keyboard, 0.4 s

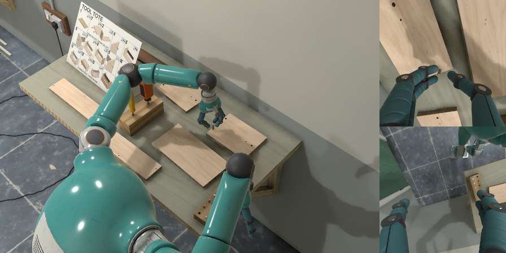R 99 1279 767, 0 100 0, -52 0 85, 126, tips 0 -75 146, 12 74 147, -12 74 147. L 45 1538 1347, 8 100 -1, -92 7 -39, 17, tips 0 18 145, 12 -17 147, -12 -17 147. Base. Camera 1605, -2 76 65, 100 3 0

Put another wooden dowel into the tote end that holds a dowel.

L> a9 r13 s97 i1 e15 j1
